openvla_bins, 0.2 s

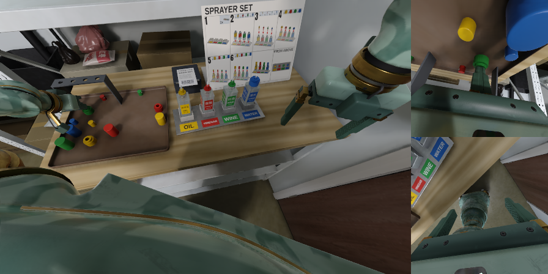R 244 -25 311, 0 51 86, 95 27 -16, 110. L -493 -122 550, -10 -14 99, -99 15 -8, 0. Base. Head 18 60. Camera 457, 0 -50 -87

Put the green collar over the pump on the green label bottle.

128 128 128 128 128 128 255 134 134 125 128 128 128 1 128 128 128 128 128
